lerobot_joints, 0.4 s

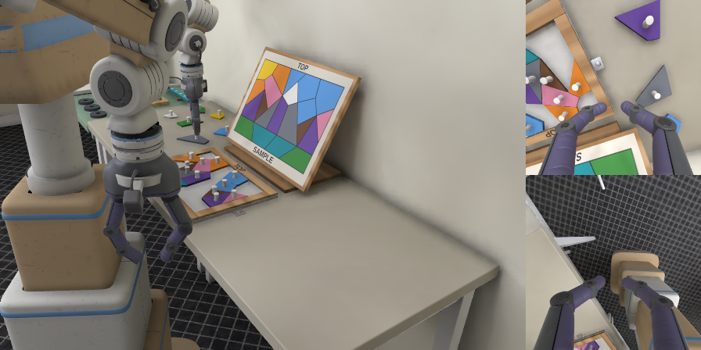R joints 96 60 -123 135 -67 -17 -20, 236 -342 156, 0 0 -100, -100 0 0, 23, tips 0 -20 146, 0 20 146. L joints 73 56 -114 119 -59 -27 66, 254 337 73, 2 0 -100, -14 99 0, 20, tips 0 19 146, 0 -17 146. Torso joints 645. Base. Camera 343 -848 528, 7 89 -45, 100 -7 2
{"right_j1.pos": 96.4, "right_j2.pos": 60.1, "right_j3.pos": -123.5, "right_j4.pos": 135.2, "right_j5.pos": -66.9, "right_j6.pos": -17.4, "right_j7.pos": -19.7, "right_grip.pos": 18, "right_thumb_x.pos": 0.0, "right_thumb_y.pos": -20.1, "right_thumb_z.pos": 146.4, "right_index_x.pos": 0.0, "right_index_y.pos": 19.7, "right_index_z.pos": 146.3, "left_j1.pos": 73.4, "left_j2.pos": 56.2, "left_j3.pos": -113.6, "left_j4.pos": 118.9, "left_j5.pos": -59.4, "left_j6.pos": -27.0, "left_j7.pos": 65.7, "left_grip.pos": 16, "left_thumb_x.pos": 0.0, "left_thumb_y.pos": 19.3, "left_thumb_z.pos": 145.9, "left_index_x.pos": 0.0, "left_index_y.pos": -17.3, "left_index_z.pos": 146.0, "t1.pos": 644.7, "forward.pos": 0.0, "left.pos": 0.0, "turn_left.pos": 0.0}

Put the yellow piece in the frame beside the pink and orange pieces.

{"right_j1.pos": 96.4, "right_j2.pos": 60.0, "right_j3.pos": -123.4, "right_j4.pos": 135.1, "right_j5.pos": -66.9, "right_j6.pos": -17.3, "right_j7.pos": -19.7, "right_grip.pos": 18, "right_thumb_x.pos": 0.0, "right_thumb_y.pos": -20.3, "right_thumb_z.pos": 146.4, "right_index_x.pos": 0.0, "right_index_y.pos": 19.8, "right_index_z.pos": 146.3, "left_j1.pos": 74.8, "left_j2.pos": 71.1, "left_j3.pos": -112.4, "left_j4.pos": 109.5, "left_j5.pos": -53.5, "left_j6.pos": -18.4, "left_j7.pos": 39.2, "left_grip.pos": 18, "left_thumb_x.pos": 0.0, "left_thumb_y.pos": 20.3, "left_thumb_z.pos": 146.4, "left_index_x.pos": 0.0, "left_index_y.pos": -19.9, "left_index_z.pos": 146.5, "t1.pos": 644.7, "forward.pos": 0.0, "left.pos": 0.0, "turn_left.pos": 0.0}
